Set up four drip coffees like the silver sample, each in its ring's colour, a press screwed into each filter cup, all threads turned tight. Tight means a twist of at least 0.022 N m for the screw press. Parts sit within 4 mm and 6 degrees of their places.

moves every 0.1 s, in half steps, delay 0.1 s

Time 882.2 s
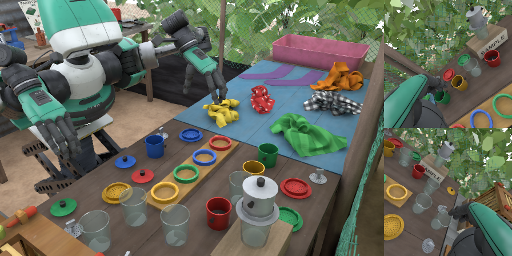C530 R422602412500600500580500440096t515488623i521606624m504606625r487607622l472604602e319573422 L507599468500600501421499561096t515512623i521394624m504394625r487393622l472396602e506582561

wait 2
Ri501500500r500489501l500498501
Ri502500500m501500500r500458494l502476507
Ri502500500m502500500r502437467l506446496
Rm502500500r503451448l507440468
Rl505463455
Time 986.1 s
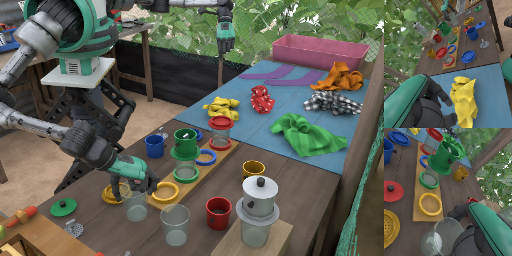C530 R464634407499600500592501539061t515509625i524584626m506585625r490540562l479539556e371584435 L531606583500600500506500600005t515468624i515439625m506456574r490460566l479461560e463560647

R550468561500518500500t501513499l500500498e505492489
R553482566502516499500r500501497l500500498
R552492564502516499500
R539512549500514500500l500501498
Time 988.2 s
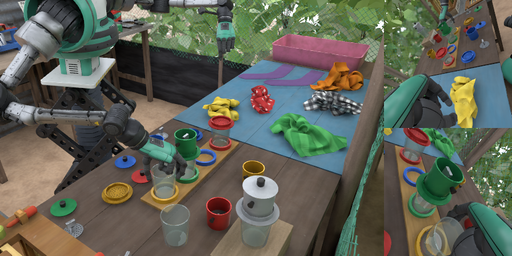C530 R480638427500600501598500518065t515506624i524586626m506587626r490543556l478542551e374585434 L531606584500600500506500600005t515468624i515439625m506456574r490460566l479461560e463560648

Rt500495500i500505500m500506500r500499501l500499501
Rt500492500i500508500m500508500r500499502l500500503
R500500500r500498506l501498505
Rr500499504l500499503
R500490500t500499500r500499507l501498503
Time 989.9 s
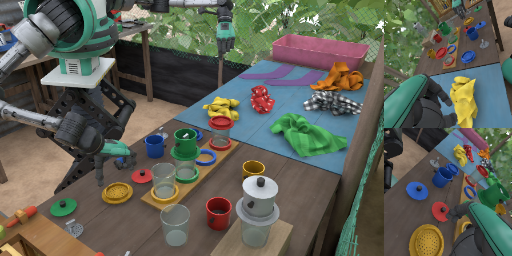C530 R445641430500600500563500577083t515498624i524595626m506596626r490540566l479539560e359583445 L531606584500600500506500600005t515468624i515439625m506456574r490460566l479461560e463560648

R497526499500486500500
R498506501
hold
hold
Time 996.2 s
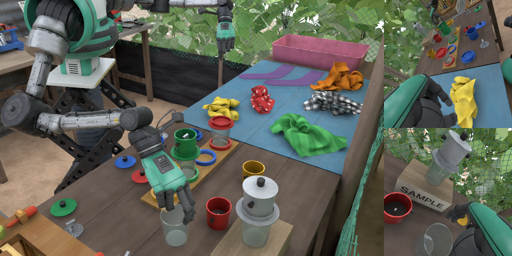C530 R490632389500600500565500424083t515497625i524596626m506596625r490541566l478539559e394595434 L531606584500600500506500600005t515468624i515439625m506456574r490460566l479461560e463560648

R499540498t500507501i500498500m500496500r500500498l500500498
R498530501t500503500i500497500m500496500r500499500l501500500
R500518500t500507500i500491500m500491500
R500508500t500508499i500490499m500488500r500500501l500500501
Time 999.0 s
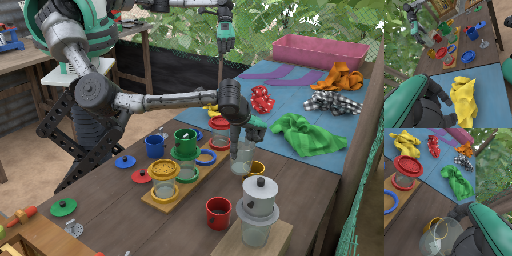C530 R534622438500600499560501580061t515508625i524583625m506584625r490543556l478542551e442582435 L531606584500600500506500600005t515468624i515439625m506456574r490460566l479461560e463560648

R436504588501442502500
R435506586501442502500
R435510586501442502500
R437518582501444502500
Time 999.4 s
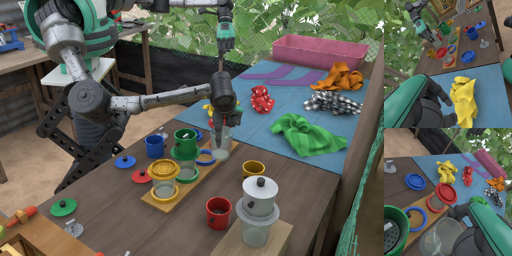C530 R520623456501600500520500598061t515508624i524583625m506584625r490543556l478542551e437586435 L531606584500600500506500600005t515468624i515439625m506456574r490460566l479461560e463560648

R452530562501452502500
R467538541501462502500
R484524520501478502500
R494508506
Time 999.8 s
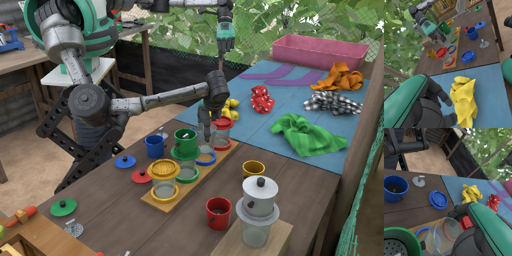C530 R510629469501600500484500599061t515508624i524583625m506584625r490543556l478542551e436590437 L531606584500600500506500600005t515468624i515439625m506456574r490460566l479461560e463560647

hold
hold
R501510502
R503522505
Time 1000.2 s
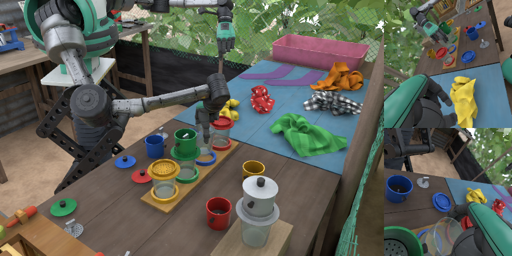C530 R509630470500600500481500598061t515508624i524583625m506584625r490543556l478542551e436590438 L531606583500600500506500600005t515468624i515439625m506456574r490460566l479461560e463560648

R503528505
R501526502t502513500
R500520500
R497514499t501510500i500496500m500495499
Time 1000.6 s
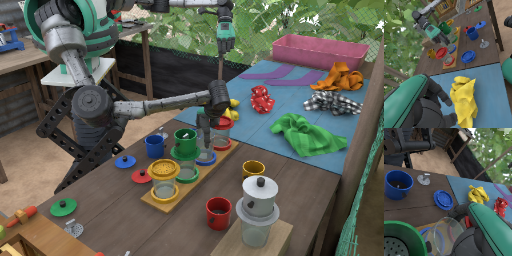C530 R510636471500600500481500598061t515508625i524583625m506584625r490543556l478542551e436592439 L531606584500600500506500600005t515468624i515439625m506456574r490460566l479461560e463560648

R497508499t499503500i500499500m500498500
R500504500t499500500i500501500m500501500
Rt499499500i500501500m500502500
R500500500t499498500i500502500m500502500
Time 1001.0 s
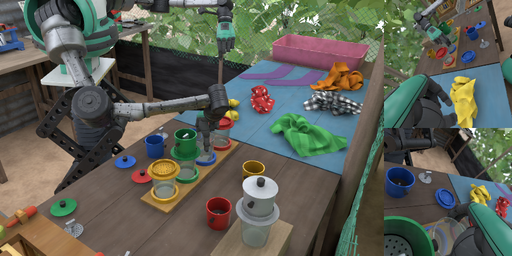C530 R510638471500600500481500598063t516506625i524584625m506584626r490543556l478542551e436592439 L531606584500600500506500600005t515468624i515439625m506456574r490460566l479461560e463560648

Rt500498500i500502500m500503500
Rt500495500i500507500m500506500r500499501l500499501
Rt500493500i500509500m500509500r500499502l501498504
Rr500498506l500499503
Rr500499504l501498505
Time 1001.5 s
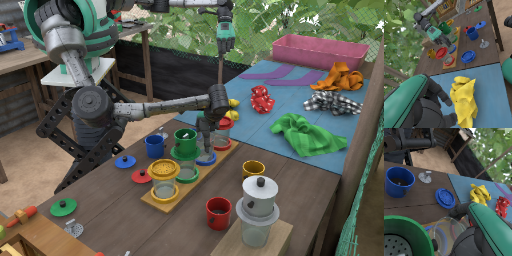C530 R510638471500600500481500598076t515501625i524592625m506592626r490542557l478541552e436592439 L531606584500600500506500600005t515468624i515439625m506456574r490460566l479461560e463560648

R500486500r500499506l500500503
R500460500r500499505l500500503
R495444518500506500500i500501500m500501500r500499503l500500502
R486448552500518500500r500500502
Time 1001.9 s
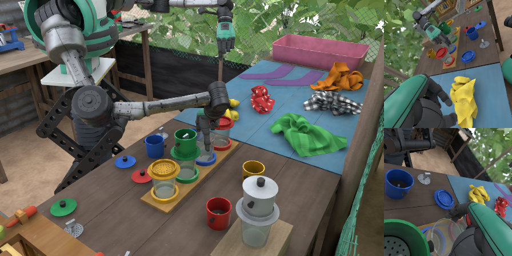C530 R510634471500600500481500598082t515498625i524595625m506595626r490540564l478540557e436591439 L531606583500600500506500600005t515468624i515439625m506456574r490460566l479461560e463560648

R477464582500526500500
R471482598500530500500l501500501
R468500605500530500500
R469514606500530500500
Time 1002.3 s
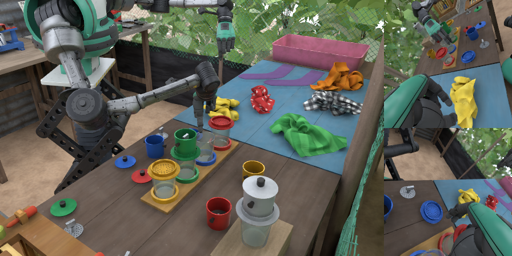C530 R505626486500600500498500600083t515498625i524596625m507596626r490540566l478540558e431594439 L531606584500600500506500600005t515468624i515439625m506456574r490460566l479461560e463560647

R473532597500530500500l500499501
R478560579500530500500
R481578555502528499500
R488576529502524499500
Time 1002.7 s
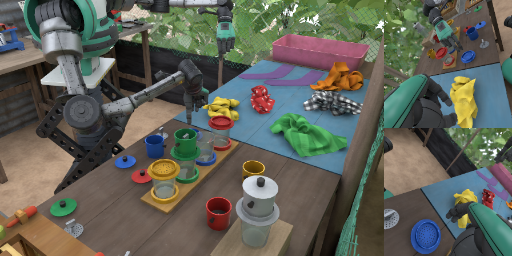C530 R500634506499600499521501598083t515498625i524596625m507596626r490540566l479539560e426601444 L531606584500600500506500600005t515468624i515439625m506456574r490460566l479461560e463560647

R494558509500516500500
R498528501
hold
hold
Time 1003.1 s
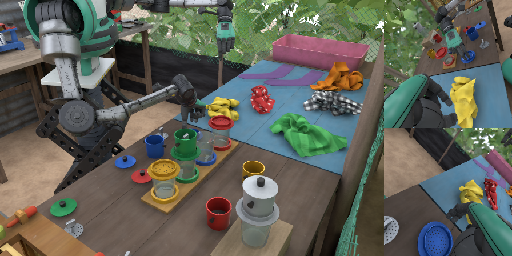C530 R498645510499600500533501594083t515498625i524596625m507596626r490540566l479539560e420604446 L531606583500600500506500600005t515468624i515439625m506456574r490460566l479461560e463560648

R499500498
R500506500
R504518502501500497500
R507526503i500499500
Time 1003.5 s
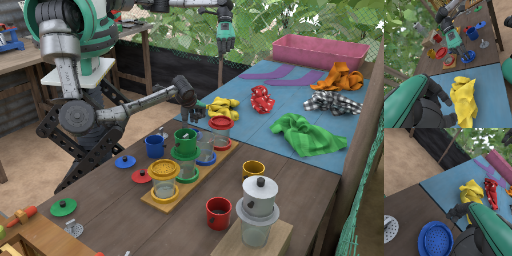C530 R498646510500600500533500594083t515498625i524596625m507596626r490540566l479539560e420604446 L531606584500600500506500600005t515468624i515439625m506456574r490460566l479461560e463560648

R503528501t500504501i500497501m500498500r500500499l500500499
R500526500t500501500i500498500m500499500r499500500l501500500
R498518501t500505500i500493500m500494500l501500500
R500510500t500508499i500490500m500489500r500500501
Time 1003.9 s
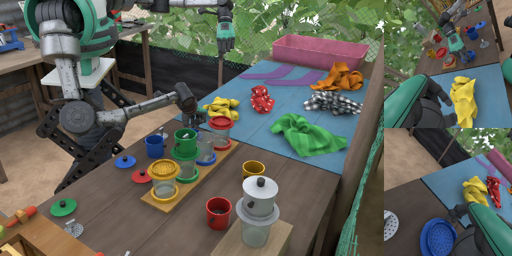C530 R499652511501600500533500594079t515500625i524593626m507595626r490540566l479539559e420605448 L531606584500600500506500600005t515468624i515439625m506456574r490460566l479461560e463560648

R500504500t500509500i500489500m500488500
Rt500505500i500496500m500501500
Rt500502500i500500499m500500499
Rt500508500i499498500m500497499r500500498l500500499
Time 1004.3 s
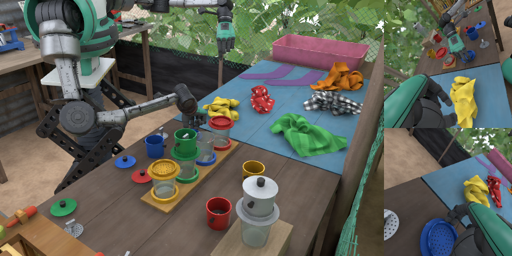C530 R499653511501600500533500594069t515504625i524586626m507589626r490540566l479539560e420606448 L531606584500600500506500600005t515468624i515439625m506456574r490460566l479461560e463560648

R500488500500506500500t501512500i499494500m500493499r500500497l500500497
R500464500500514500500t501513500r500500497
R500436500500526500500t500514500i500494500m500490499r500500497l501500497
R497412499500542500500r500500497
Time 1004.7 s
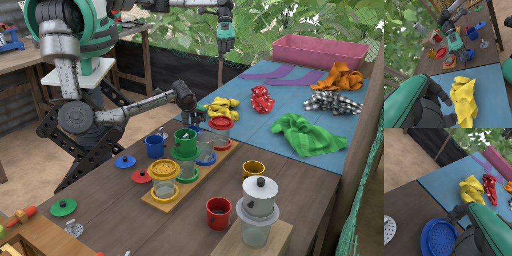C530 R499648511501600500540500592066t515505625i523584625m507589625r490540563l479539557e419605447 L531606584500600500506500600005t515468624i515439625m506456574r490460566l479461560e463560648

R499400496500554500500r500500497l501501498
R505400485500558500500t501514500r500500497l500500498e491504504
R510412465500560500500
R516434437501560502500r500501497l500500498
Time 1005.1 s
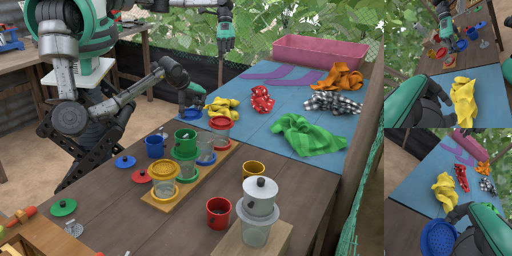C530 R499627508501600500572499569066t515505625i524583626m507589625r490540560l479539554e416605446 L531606584500600500506500600005t515468624i515439625m506456574r490460566l479461560e463560647

R521458415499558503500
R526480404498558501500
R527498399498558501500r499501498l500501499
R525510400498558501500
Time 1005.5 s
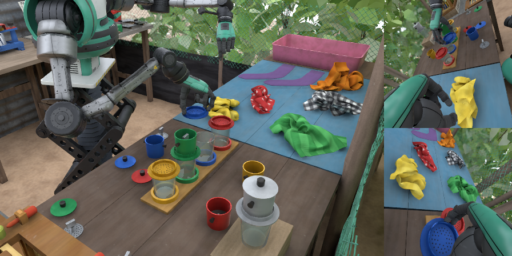C530 R504620490500600500595500532066t515505625i524583626m507589625r490541557l479539552e413604444 L531606583500600500506500600005t515468624i515439625m506456574r490460566l479461560e463560647

R522512406498554501500
R520512422499544498500r500502499l500501499
R514508445499530498500
R505504475498514501500
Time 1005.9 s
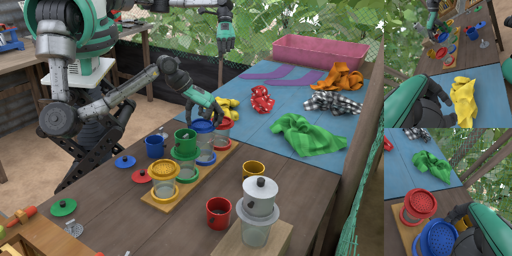C530 R509622471500600501600500496066t515505625i524583626m507589625r490543556l478541551e410605444 L531606584500600500506500600005t515468624i515439625m506456574r490460566l479461560e463560648

R501502494498504501500
hold
hold
R504502502502500499500
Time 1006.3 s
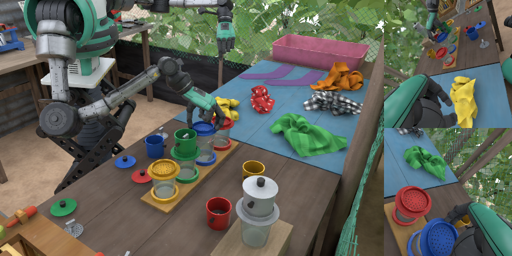C530 R509622470500600500600500492066t515505625i524583626m507589625r490543556l478541551e410605445 L531606584500600500506500600005t515468624i515439625m506456574r490460566l479461560e463560647

R509504503
R508512504502500499500
R504520502
R500524500
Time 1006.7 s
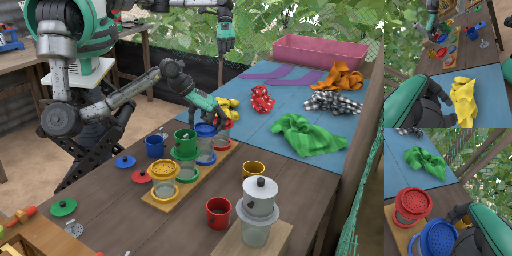C530 R511624470500600501600500492066t515505625i524583626m507589625r490543556l478541551e411605445 L531606584500600500506500600005t515468624i515439625m506456574r490460566l479461560e463560648

R499524498
R500520500
R500514500t501510500i499497500m500493500
R500508500t500503500i500499500m500497500
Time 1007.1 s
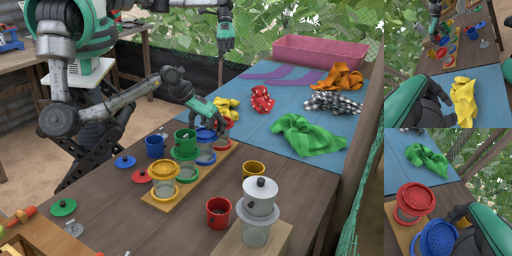C530 R511629470500600501600500492066t515505625i524583626m507589625r490543556l478541551e409606446 L531606583500600500506500600005t515468624i515439625m506456574r490460566l479461560e463560647

R498504501t500499500i500501500m500501500
Rt500499500i500501500m500502500
R500500500t500498500i500502500m500503500
Rt500498500i500502500m500503500
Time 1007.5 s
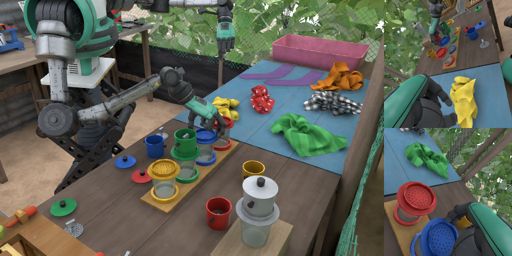C530 R511630470501600501600499492069t515504625i524585625m507591626r490543556l478541551e408606446 L531606584500600500506500600005t515468624i515439625m506456574r490460566l479461560e463560647

Rt500495500i500507500m500505500r500499501l500499501
R500498500i500511500m500502500r500499502l501498503
Ri500508500r500498506l501499505
Rt500500499i500503500r500499504
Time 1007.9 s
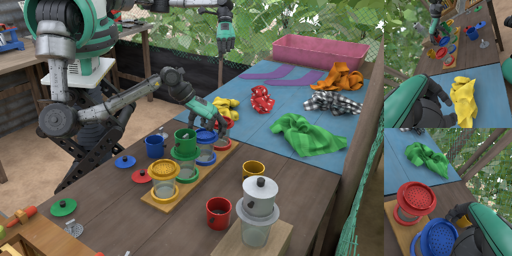C530 R511630470500600501600500492080t515499624i524594626m507595626r490542557l478540553e409606446 L531606584500600500506500600005t515468624i515439625m506456574r490460566l479461560e463560647

Rt500501500i500499500r500497504l500500502
R500486500500502500500t500499500i500500499m500501500r500498504l500500502
R502462499500506500500i500500499
R519452485500516500500i500501500l500500502
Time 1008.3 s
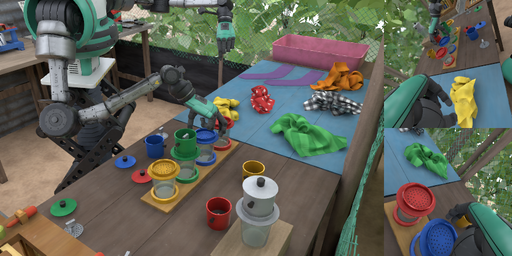C530 R511628470500600501600500491081t515498624i524595625m507595626r490539564l478540557e409606446 L531606583500600500506500600005t515468624i515439625m506456574r490460566l479461560e463560647

R547462462500526500500r500501501l500500502
R567484446500534500500r500501501
R576506441498538501500r500501501
R576522441498538501500l501500501
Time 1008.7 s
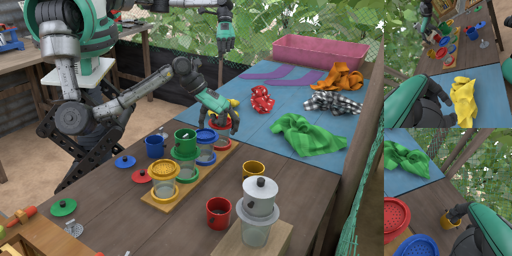C530 R522622462500600502596500471082t515498624i524596625m507595626r490540565l478540559e420605448 L531606584500600500506500600005t515468624i515439625m506456574r490460566l479461560e463560648

R575530439498536501500
R573536440499536498500
R571542444499538498500
R560546453497534499500
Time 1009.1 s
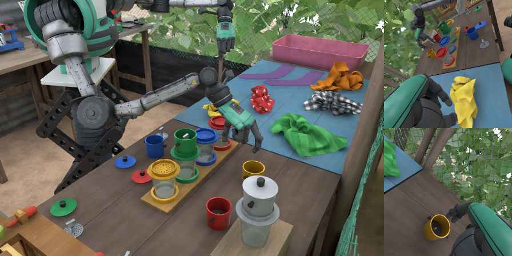C530 R538628449499600502584501446082t515498624i524596625m507595626r490540566l479540559e434603453 L531606584500600500506500600005t515468624i515439625m506456574r490460566l479461560e463560648

R541550468496528498500
R521540481496518498500
R507520493499508498500
hold
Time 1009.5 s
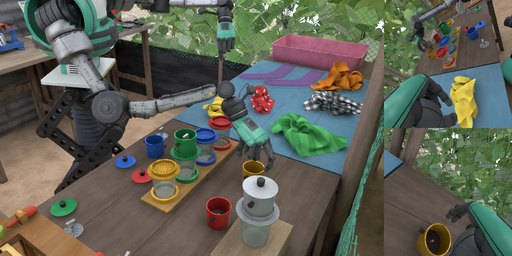C530 R546637443500600500573501432082t515498624i524596625m507595626r490540566l479540559e443601458 L531606584500600500506500600005t515468624i515439625m506456574r490460566l479461560e463560648

hold
hold
R500516500
R502532499497500499500t500501500
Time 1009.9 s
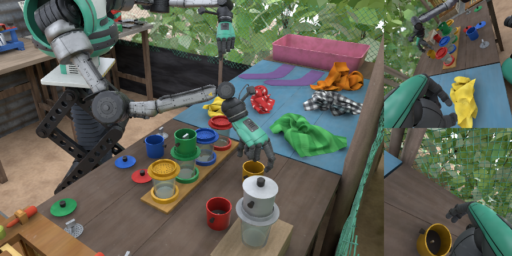C530 R546638443500600501573500432082t515498624i524596625m507595626r490540566l479540559e443601458 L531606584500600500506500600005t515468624i515439625m506456574r490460566l479461560e463560648

R502538499t500506501i500497501m500498500
R500536500t500503500i500498500
R500526500t500507500i500493500m500493500
R500516500t500510500i500490500m500488500
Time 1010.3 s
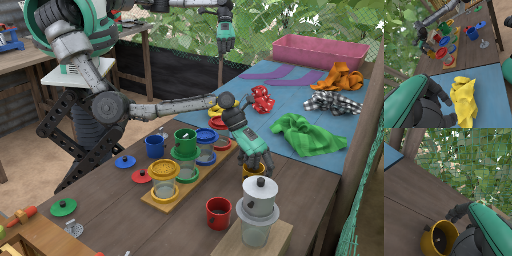C530 R546646443500600499573500432076t515502625i524593626m507593626r490540566l479540559e442602459 L531606584500600500506500600005t515468624i515439625m506456574r490460566l479461560e463560647

R500508500t500511500i500489500m500488500
Rt500505500i500495500m500498500
Rt500503500i500501500m500499500
Rt500508500i500499500m500497499r500500497l500500498
R500494500t501511499i499496500m499494499
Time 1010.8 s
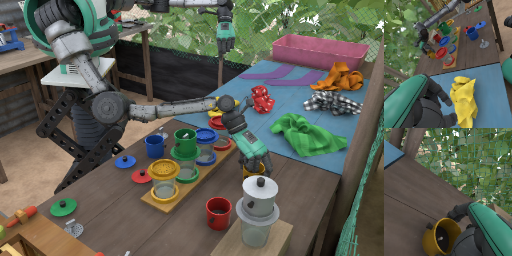C530 R546647443500600499573499432060t515510625i524585626m507584626r490540566l479540559e442602459 L531606584500600500506500600005t515468624i515439625m506456574r490460566l479461560e463560647

R496474498500496500500i499495500r500500497l500500497
R491448494500490500500t500512499i499492500m500492499r500500497
R472432480501480502500i500492499r500500497l501501498
R453428464501470502500t500512499r500500497l501501498
